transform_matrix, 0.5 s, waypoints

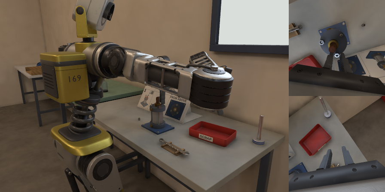R 362 -375 199, 37 -18 -91, -44 -90 0, 32. L 433 -22 146, 0 0 -100, 59 81 0, 21. Base. Camera -364 -765 473, 64 72 -26, 74 -67 -2
right matrix: 0.821 -0.439 0.366 0.362 -0.401 -0.899 -0.179 -0.375 0.408 0.000 -0.913 0.199; gripper: 0.032
left matrix: -0.809 0.587 0.000 0.433 0.587 0.809 -0.002 -0.022 -0.001 -0.002 -1.000 0.146; gripper: 0.021
base: 0.000 0.000 0.000

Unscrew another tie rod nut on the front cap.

right matrix: 0.822 -0.438 0.365 0.362 -0.399 -0.899 -0.179 -0.375 0.407 0.001 -0.913 0.199
left matrix: -0.832 0.555 0.000 0.433 0.555 0.832 -0.002 -0.022 -0.001 -0.002 -1.000 0.146; gripper: 0.000
